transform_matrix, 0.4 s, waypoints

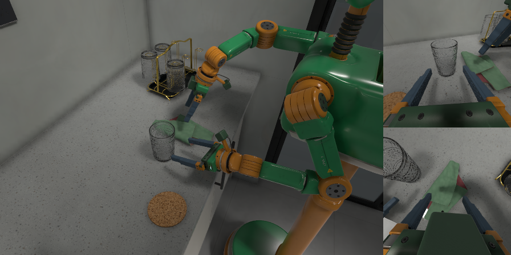R 443 91 94, 32 19 -93, 51 -86 0, 80. L 357 246 78, 95 -4 -30, -3 -100 2, 80. Camera 47 710 662, 39 -64 -66, -84 -54 2
right matrix: 0.797 0.513 0.318 0.443 0.478 -0.859 0.186 0.091 0.369 0.004 -0.930 0.094; gripper: 0.080
left matrix: 0.302 -0.031 0.953 0.357 0.012 -0.999 -0.037 0.246 0.953 0.023 -0.301 0.078; gripper: 0.080

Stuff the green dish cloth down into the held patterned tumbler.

right matrix: 0.798 0.513 0.318 0.445 0.478 -0.858 0.186 0.097 0.368 0.003 -0.930 0.063
left matrix: 0.302 -0.032 0.953 0.433 0.013 -0.999 -0.037 0.246 0.953 0.023 -0.302 0.044
